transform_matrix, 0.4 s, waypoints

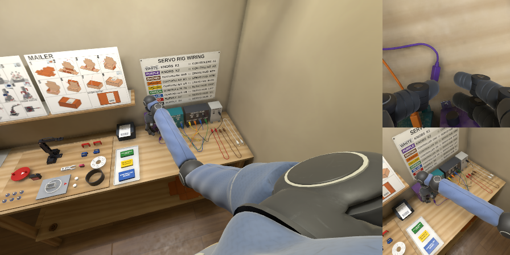R 945 -299 72, 0 0 -100, 57 82 0, 18, tips 0 -21 177, 15 19 178, -15 20 178. Base. Head -34 45. Camera 126 -50 944, 59 -39 -71, -55 -83 0
matrix: -0.819 0.574 0.004 0.945 0.574 0.819 0.003 -0.299 -0.002 0.004 -1.000 0.072; gripper: 0.018; thumb: 0.000 -0.021 0.177; index: 0.015 0.019 0.178; middle: -0.015 0.020 0.178
base: 0.000 0.000 0.000
head: -0.586 0.784

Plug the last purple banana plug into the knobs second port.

matrix: -0.781 0.625 0.005 0.944 0.625 0.781 0.000 -0.298 -0.004 0.003 -1.000 0.037; thumb: 0.000 -0.021 0.176
head: -0.584 0.784
